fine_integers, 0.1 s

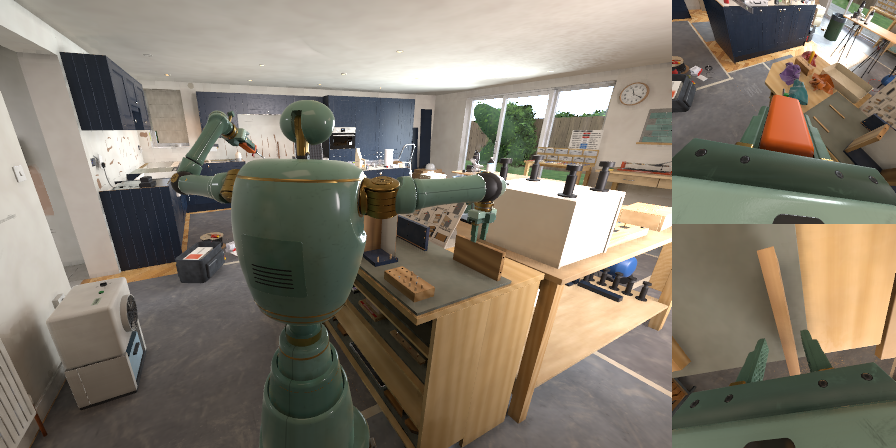R 480 -571 1004, 0 0 -100, 72 -70 0, 46. L 467 490 1359, 87 0 -49, -2 -100 -2, 42. Base. Camera -719 -374 1431, 89 31 -32, 33 -94 -1
48026,-57146,100372,28917,12228,-62,4622,46676,49028,135853,-27007,435,-15802,4183,0,0,0

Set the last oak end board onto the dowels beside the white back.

48077,-57465,97228,28975,12092,-94,4622,46677,48995,135919,-26992,435,-15823,3179,-7,-18,6
